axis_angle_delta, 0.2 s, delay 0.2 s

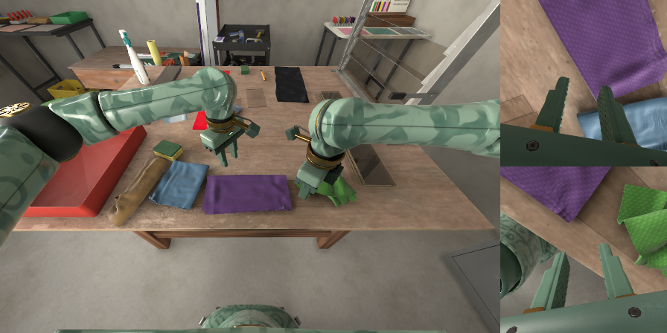R 423 -148 118, 2 -1 -100, 78 -63 2, 33. L 530 64 121, 2 -4 -100, -78 63 -4, 32. Base. Head 0 50. Camera 183 0 497, 64 0 -77, 0 -100 0

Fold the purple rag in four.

right position: 0.1 0.7 -1.0; rotation: 0.12 0.09 -0.99 15.5
left position: 1.7 -5.0 -1.1; rotation: 0.19 0.05 -0.98 15.6
base: 0.0 0.0 0.0
